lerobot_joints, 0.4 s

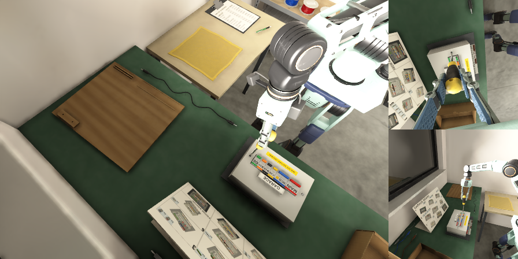R joints 4 34 -25 78 28 79 -124, 561 -121 264, 1 26 -97, -100 -1 -2, 31. Torso joints 410. Base. Camera 878 -175 755, -36 -23 -91, -63 78 6
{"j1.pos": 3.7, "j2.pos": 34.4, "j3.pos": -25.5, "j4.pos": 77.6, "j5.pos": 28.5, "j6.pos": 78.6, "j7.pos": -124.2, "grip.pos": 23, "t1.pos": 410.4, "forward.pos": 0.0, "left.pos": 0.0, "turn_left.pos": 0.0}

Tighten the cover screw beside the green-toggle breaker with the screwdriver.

{"j1.pos": -10.1, "j2.pos": 26.0, "j3.pos": -38.0, "j4.pos": 94.6, "j5.pos": 32.8, "j6.pos": 60.6, "j7.pos": -77.2, "grip.pos": 1, "t1.pos": 408.8, "forward.pos": 0.2, "left.pos": -0.1, "turn_left.pos": 0.0}
